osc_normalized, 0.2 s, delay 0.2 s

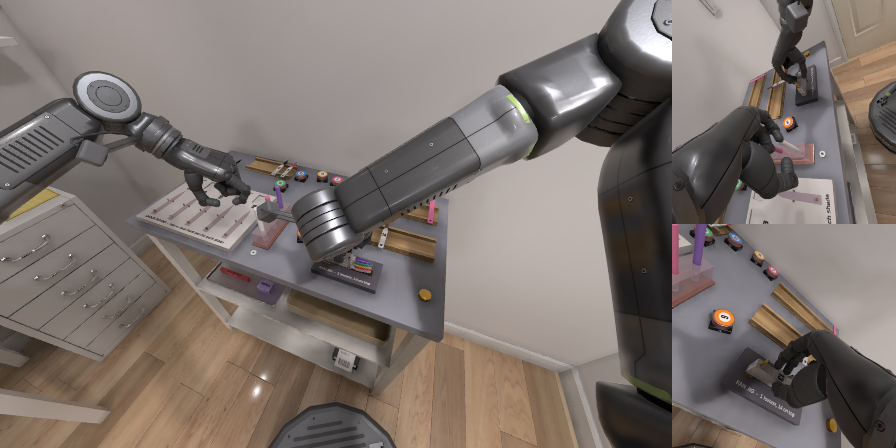R 432 -73 65, 2 -4 -100, 88 -47 3, 17, tips 15 31 125, 24 63 125, 6 63 126, -10 41 64, -22 39 58. L 523 155 139, 0 -6 -100, 6 100 -6, 13, tips 17 -27 106, 18 -67 107, 7 -43 74, -9 -40 66, -21 -39 59. Base. Head -8 38. Camera 142 -11 447, 70 -11 -71, -14 -99 2

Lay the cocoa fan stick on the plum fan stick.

[0.037, -0.050, 0.090, 0.013, -0.001, 0.189, 0.65, 0.000, 0.000, 0.000, 0.000, 0.000, 0.000, 0.000, 0.000, 0.000, 0.000, -0.006, 0.000, 0.000, 0.000, 0.000, 0.001, 0.002, -0.001, 0.000, 0.000, 0.000, 0.73, 0.000, 0.000, 0.000, 0.000, 0.000, 0.000, 0.000, 0.000, 0.000, 0.000, 0.000, 0.000, 0.000, 0.000, 0.000, 0.000, 0.000, 0.000, 0.000, 0.000]
